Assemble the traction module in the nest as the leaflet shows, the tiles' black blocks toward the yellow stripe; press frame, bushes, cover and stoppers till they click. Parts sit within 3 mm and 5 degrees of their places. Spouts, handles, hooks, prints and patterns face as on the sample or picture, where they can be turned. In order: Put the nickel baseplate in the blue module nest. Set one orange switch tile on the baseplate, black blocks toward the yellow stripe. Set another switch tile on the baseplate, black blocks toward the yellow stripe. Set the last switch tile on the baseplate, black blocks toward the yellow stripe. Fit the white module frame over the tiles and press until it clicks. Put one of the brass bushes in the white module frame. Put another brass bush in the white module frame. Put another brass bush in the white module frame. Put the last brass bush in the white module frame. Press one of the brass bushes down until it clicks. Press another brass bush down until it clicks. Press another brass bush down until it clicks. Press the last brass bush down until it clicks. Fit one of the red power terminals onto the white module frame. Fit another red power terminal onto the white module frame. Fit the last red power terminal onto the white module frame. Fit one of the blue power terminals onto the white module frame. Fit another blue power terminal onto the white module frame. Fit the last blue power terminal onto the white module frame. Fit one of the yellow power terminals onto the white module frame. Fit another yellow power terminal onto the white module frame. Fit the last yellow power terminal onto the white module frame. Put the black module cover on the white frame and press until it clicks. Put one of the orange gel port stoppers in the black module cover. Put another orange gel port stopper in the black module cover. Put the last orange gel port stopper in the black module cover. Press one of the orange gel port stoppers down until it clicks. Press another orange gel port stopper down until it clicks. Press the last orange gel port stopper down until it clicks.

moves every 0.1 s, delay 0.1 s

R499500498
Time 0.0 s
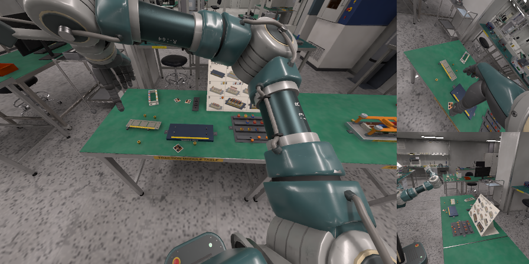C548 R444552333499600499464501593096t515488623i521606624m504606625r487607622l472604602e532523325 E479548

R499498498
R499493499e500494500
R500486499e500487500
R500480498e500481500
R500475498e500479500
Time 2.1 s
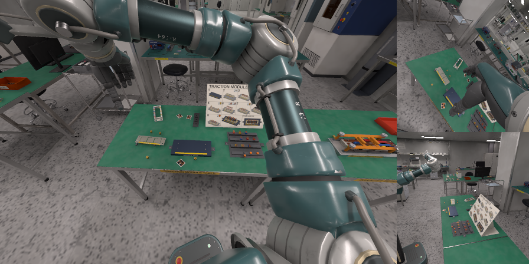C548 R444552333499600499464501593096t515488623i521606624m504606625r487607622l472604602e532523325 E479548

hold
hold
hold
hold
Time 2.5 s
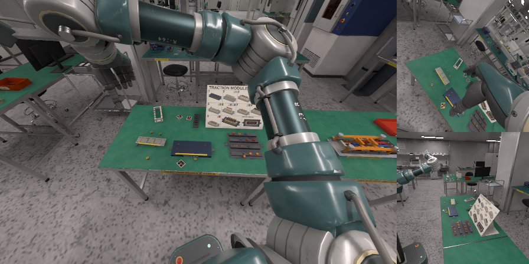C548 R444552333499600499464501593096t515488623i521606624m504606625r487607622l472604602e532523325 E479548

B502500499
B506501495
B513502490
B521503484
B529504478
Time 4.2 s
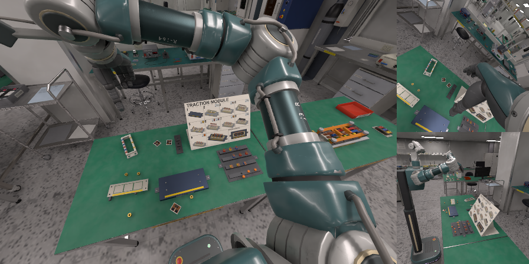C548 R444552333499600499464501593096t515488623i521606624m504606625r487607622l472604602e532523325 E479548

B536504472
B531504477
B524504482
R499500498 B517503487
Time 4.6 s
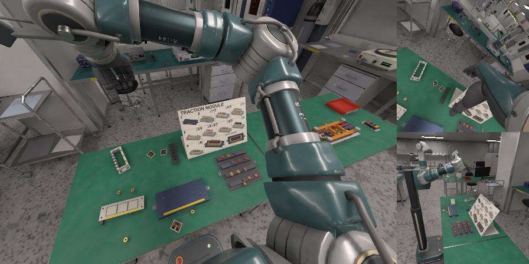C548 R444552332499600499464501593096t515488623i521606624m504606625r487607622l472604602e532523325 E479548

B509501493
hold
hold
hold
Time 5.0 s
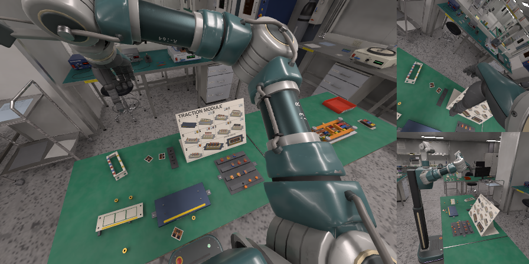C548 R444552332499600499464501593096t515488623i521606624m504606625r487607622l472604602e532523324 E479548

hold
hold
hold
hold
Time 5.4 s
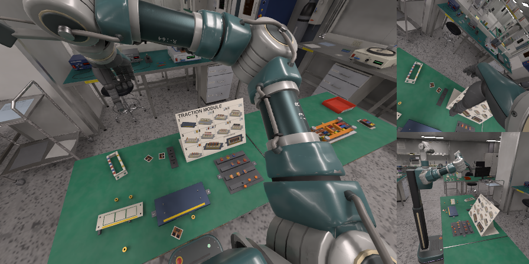C548 R444552333499600499464501593096t515488623i521606624m504606625r487607622l472604602e532523325 E479548

hold
E501501
E516510
E543525
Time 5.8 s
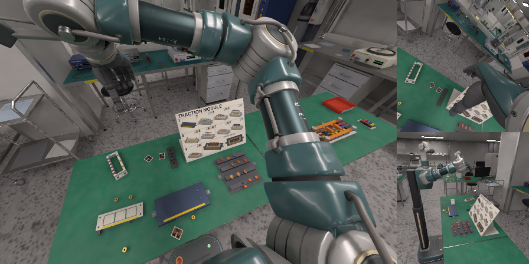C548 R444552333499600499464501593096t515488623i521606624m504606625r487607622l472604602e532523325 E479548

E570541
E582548
E569540
hold
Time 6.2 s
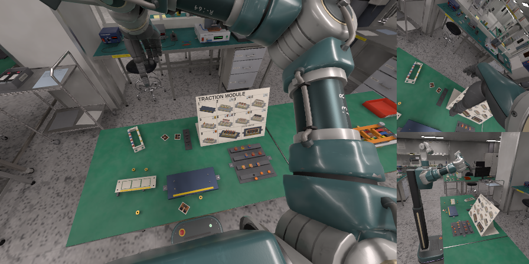C555 R467549344499600499485501599096t515488623i521606624m504606625r487607622l472604602e552521318 E492555

hold
hold
hold
hold
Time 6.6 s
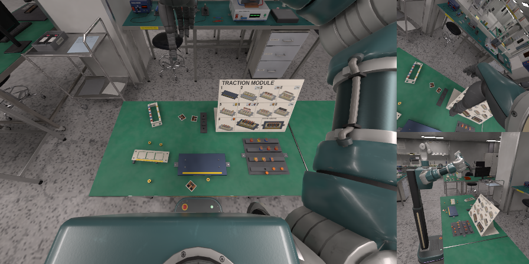C560 R484548349499600499500501600096t515488623i521606624m504606625r487607622l472604602e564519310 E500560

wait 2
R498500499
R497503498499500501500
R494507496496500502500
R491512493493499504500
R487517490491499506500e499510504
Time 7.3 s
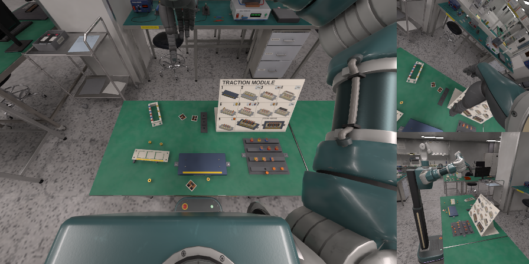C560 R483549349498600497500503600096t515488623i521606624m504606625r487607622l472604602e564520311 E500560

R483522487488499508500e499513505
R480524483485500509500e497516506
R477527479482501511500e497520507
R474529476479501513500e496525508
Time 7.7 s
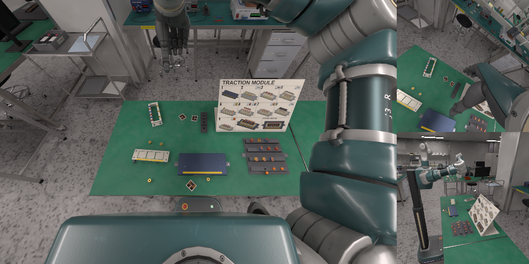C560 R477557343488597481498519598096t515488623i521606624m504606625r487607622l472604602e563525313 E500560

R472529472475502514500e496528508
R470528467472503515500e494532508
R467524463469505516500e494534507
R466520461465507517500e494538506
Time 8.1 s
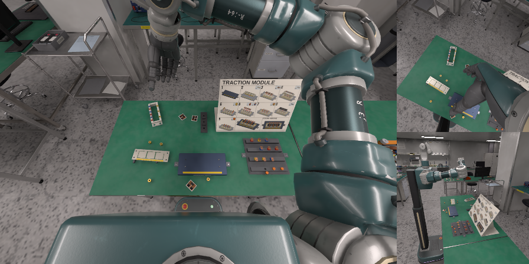C560 R466568331469581450494550586096t515488623i521606624m504606625r487607622l472604602e561536316 E500560

R466515461461508517500e494540505
R466509462458510516500e494543502
R466502464455512515500e493545500
R466496469451514513500e493548497
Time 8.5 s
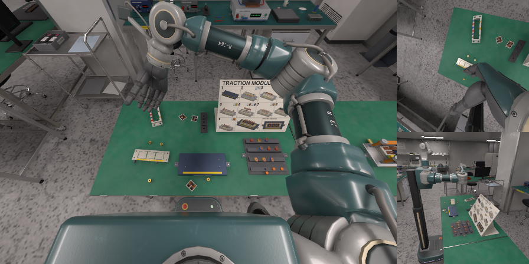C560 R451573315448536423486585550096t515488623i521606624m504606625r487607622l472604602e558552318 E500560

R468491477447515512500e492550494
R470489487443515510500e492553490
R472489498440516507500e491555486
R473492510435516504500e490553483
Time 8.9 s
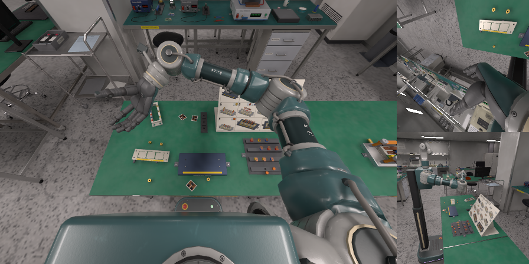C560 R438567306432470434473595485096t515488623i521606624m504606625r487607622l472604602e555571316 E500560

R472499523430517500500e488552480
R470511533425518495500e486549477
R468524538425517491500e485542477
R469535535430514488500e484532481
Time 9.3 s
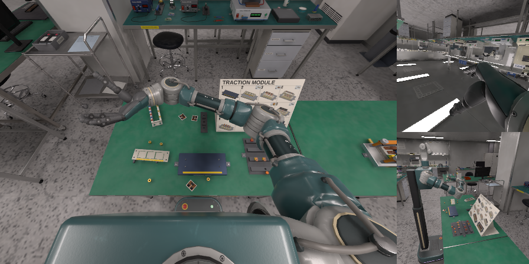C560 R425567320422439513459534416096t515488623i521606624m504606625r487607622l472604602e549596306 E500560

R470543528436512486500e484524486
R473545521440511485500e484517489
R476546513444511485500e484511492
R480546507447511486500
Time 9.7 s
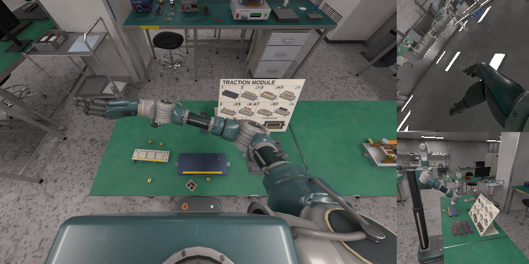C560 R415584332421483559446473420096t515488623i521606624m504606625r487607622l472604602e544602302 E500560

R484546501450512487500
R489544497453514487500e485503498
R493541493455516488500e485499500
R497537491458518489500e485497501
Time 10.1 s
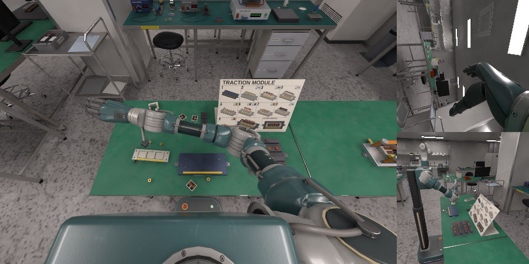C560 R408607334437549560425440470096t515488623i521606624m504606625r487607622l472604602e536605300 E500560

R501535488461520490500e485498500
R504532486465521491500e485498500
R507527486468523491500e486497501
R510523487471524492500e486496501
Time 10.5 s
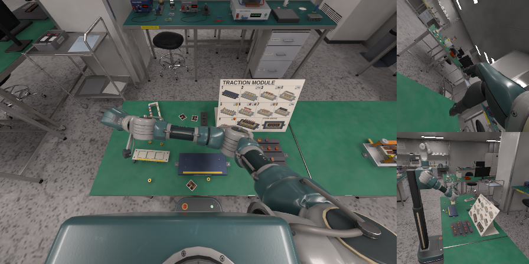C560 R410623328460583538417449524096t515488623i521606624m504606625r487607622l472604602e530604299 E500560

R512520487475525492500e486495501
R514517487478526493500e487495501
R516515486481526493500e487495501
R517512487484526494500e488496501
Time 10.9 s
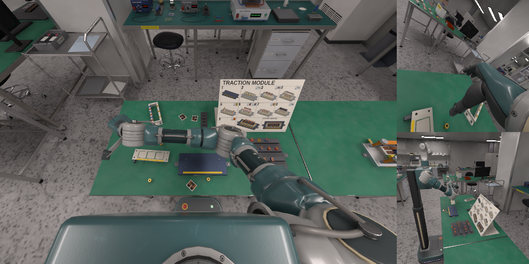C560 R415631323477595519427470562096t515488623i521606624m504606625r487607622l472604602e526603299 E500560

R517509488487525494500e488496501
R517507488489524495500e489496501
R518505489492523495500e490496500
R517502490494522495500e490496500
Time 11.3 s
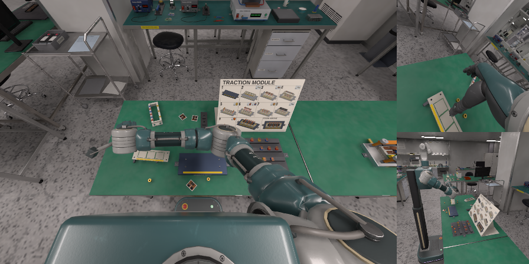C560 R422635317489599505453490588096t515488623i521606624m504606625r487607622l472604602e522602300 E500560

R516501491495520496500e491496500
R515500491497519496500e492496500
R514499492498517497500e493497500
R513499493499515497500e494498500
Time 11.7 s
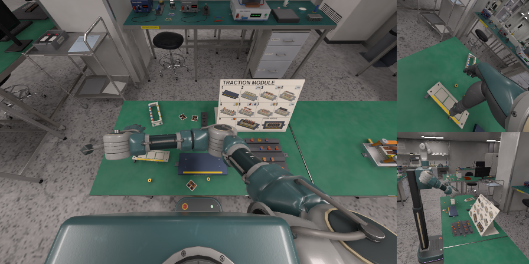C560 R430636314495600500480499598096t515488623i521606624m504606625r487607622l472604602e519601299 E500560

R512499494499512497500e495498500
R509498495500510498500e495498500
R507498496500508498500e496498500
R506499497500506498500e497499500
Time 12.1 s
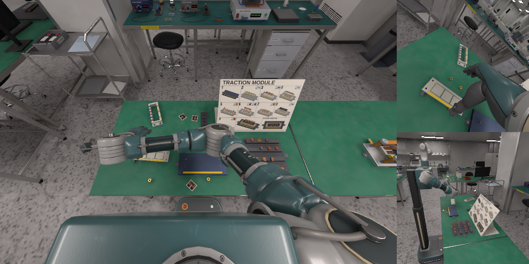C560 R435635311499600500500500600096t515488623i521606624m504606625r487607622l472604602e516600299 E500560

R504499497500504499500e498499500
hold
hold
hold
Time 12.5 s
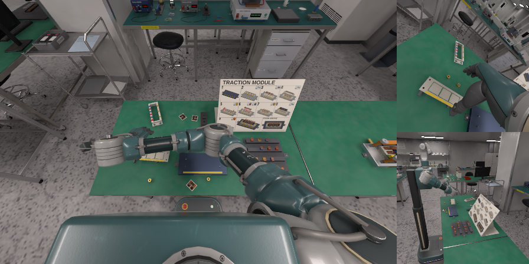C560 R436635311500600500505500600096t515488623i521606624m504606625r487607622l472604602e516599299 E500560

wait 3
R501500498
hold
hold
R500499499
hold
Rr500499500
Ri501500500m501500500r500480501l501492504
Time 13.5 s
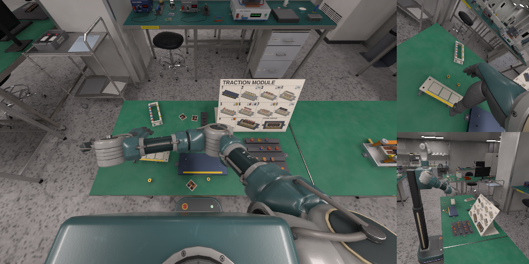C560 R436635310500600500505500600096t515488623i521606624m504606625r487606622l472604602e516599299 E500560

Ri502500500m502500500r501448487l503463506
Ri502500500r502439457l507440486
Rr502461448l506449460
Rr502488463l506477456
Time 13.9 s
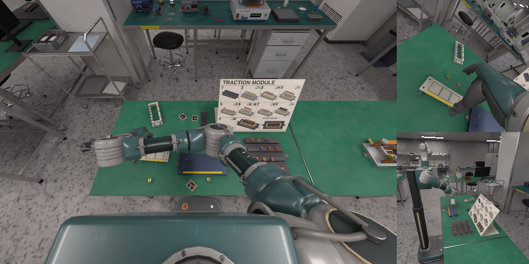C560 R436635310500600500505500600096t515488623i523605624m506606625r489544592l475549598e516599299 E500560

Rr501499489l501497473
Rr500500498l500500490
R500501499t500502501i500494501m500497500r500500497l500500496
R500508499t500508501i500489501m500492500
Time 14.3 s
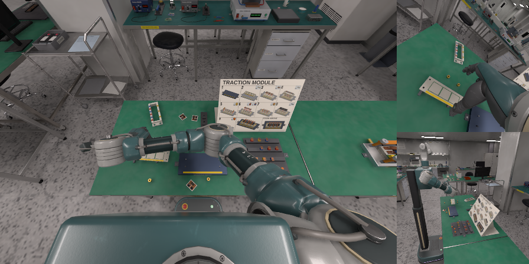C560 R436635310500600500505500600096t515488623i523605624m506606625r490540569l479539561e516599299 E500560

R500516499t500511501i500488500m500488500
R501522499501501500500t500507501i501495500m500488500
R500525499t500505500i501497500m500495500
R500527499t500504500i500497500
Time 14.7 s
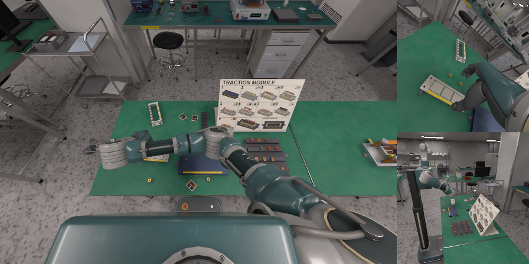C560 R436642310500600500506500600080t515498625i524593625m506593625r490540566l479539560e516602298 E500560

R500527499t500517501i499490501m500494500r500501498l500501498
R500527499501501500500t500502500i500499500m500498500r500501500l500501500
R500526499i500503500l500500501e501515486
R500524499r500500501e501515485
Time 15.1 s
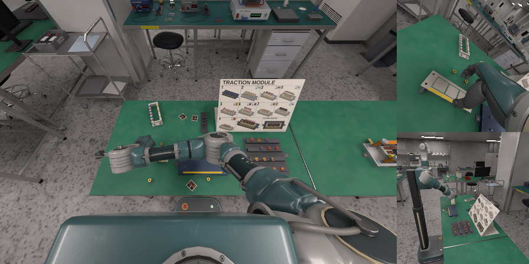C560 R436653310500600501507499600067t515507625i523588626m506589625r490541566l478540559e517606295 E500560

R500520499e502513486
R500512499e501508492
R500504499
hold
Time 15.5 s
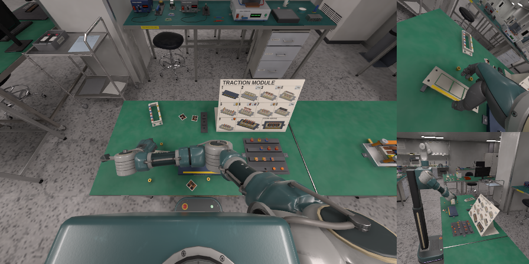C560 R436660310500600501507499600073t515503625i524591626m506590625r490541566l478539560e517611289 E500560

hold
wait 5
R502505499500501500500
R504510499e503508491
R504513499501501500500e503511488
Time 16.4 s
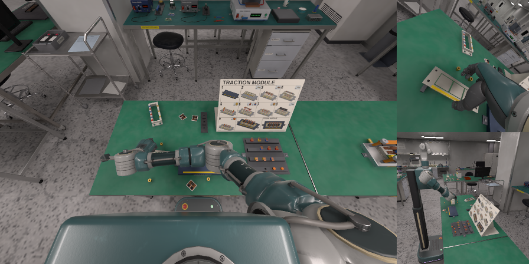C560 R437661310500600501507499600073t515503625i524591626m506590625r490541566l478539560e518612288 E500560

R502512498e502509489
R501510499
R500508500
R500506499
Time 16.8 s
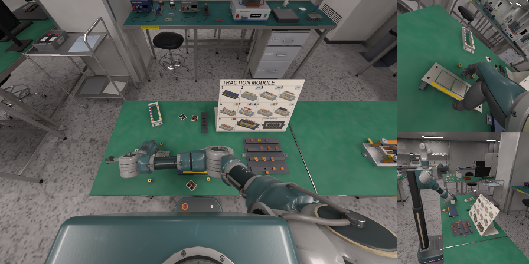C560 R437666310500600502508498600073t515503625i524591626m506591625r490541566l478539560e519615285 E500560

hold
hold
hold
Rt500505500i500496500m501495500
hold
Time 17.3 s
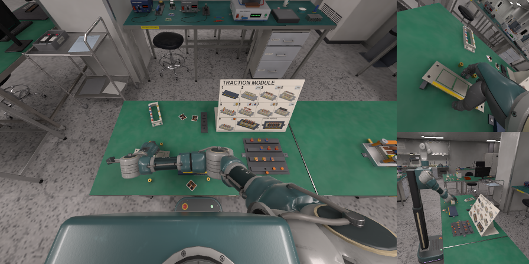C560 R437667310500600502508498600073t515503625i524591626m506591625r490541566l478539560e518615285 E500560

Ri500496500m500495500
Rt500504500i500496500m500495500
Rt500504500i500496500m500495500
Rt500504500i500496500m500495500
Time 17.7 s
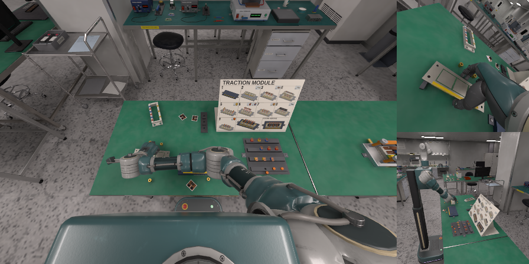C560 R437667310500600502508498600062t515508625i523586626m506584625r490541566l478539560e518615285 E500560

Rt500504500i500496500m499500500
Rt500499500i500495500m500501500
Rt499500500i501500500m500499500
Rt500510499i500496499m500494499r500500498l501500499
Rt501522498i499492499m500489498r500500497l501500497
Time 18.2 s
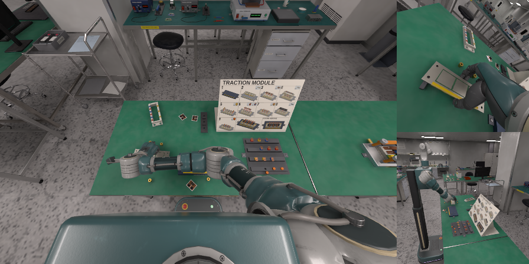C560 R437667310500600502508498600058t515509625i524582626m506582626r490540566l478539560e518615285 E500560

Rt502528496i499488499m500487497
Rt502526496r500500497l501500497
Rt502527495i499486499m499485497r500500497
Ri499486498r500500497l500500498
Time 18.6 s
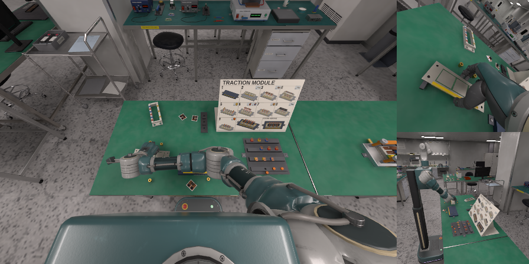C560 R437667310500600502508498600054t515512625i524581626m506581625r490540562l479539556e518615285 E500560

Rr500500497l500500498
hold
R500497500r500501497l500501498
R500493499
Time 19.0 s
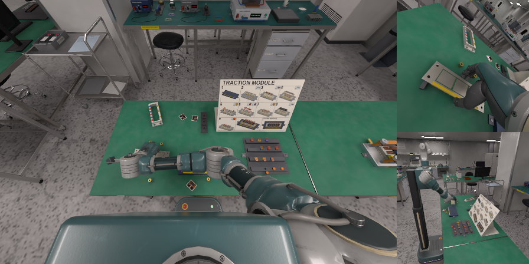C560 R437667310500600502508498600054t515512625i524581625m506581625r491540559l479539554e518615285 E500560

R501484499
R501472499r499501498l500501498
R511467498
R526471495
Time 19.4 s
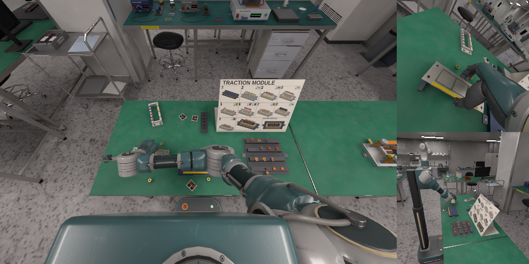C560 R439658310500600502508498600054t516512625i524580625m506580625r490542556l478541551e520614287 E500560

R543481492500499500500e540502510
R552490491500498500500e551503508
R557496490500498500500e556503504
R558499489500498500500e559501499
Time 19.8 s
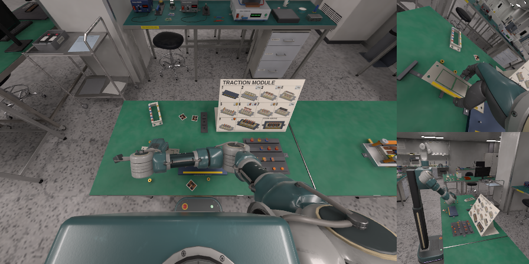C560 R455653308499600502506498600054t516512625i524580625m506580625r490542556l478541551e533615289 E500560

R558499489500498500500e560498496
R558499490500498500500e561494493
R557500490500498499500e561491490
R556500490500498499500e561487487
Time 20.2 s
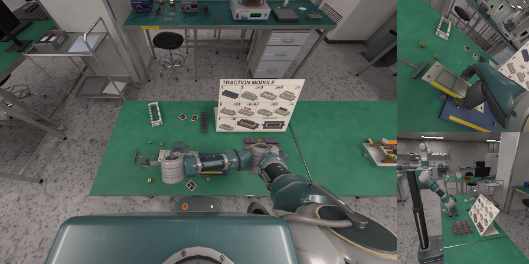C560 R479653304499600503503497600054t516511625i524580625m506580625r490542556l478541551e557614288 E500560

R553502490500498500500e558483485
R548506491500498500500e554481483
R537511493e541484484
R522514496
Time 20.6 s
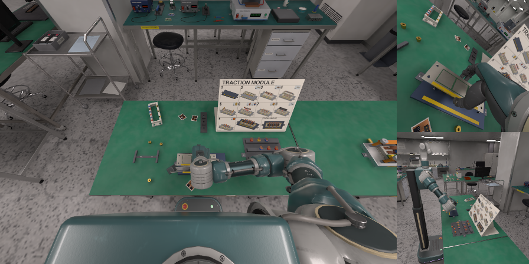C560 R500655300499600503500497600054t516511625i524580625m506580625r490542556l478541551e580608282 E500560

R509513497
R501507499
hold
R499499499500499500500
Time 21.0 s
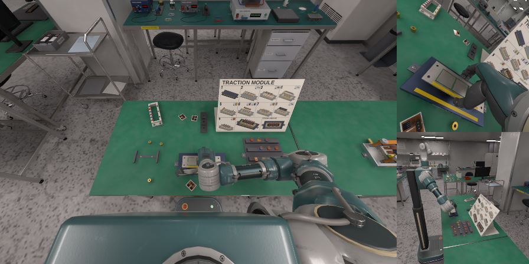C560 R504660300499600503500497600054t516511625i524580625m506580625r490542556l478541551e587606278 E500560

R500498499
hold
hold
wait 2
R497498499
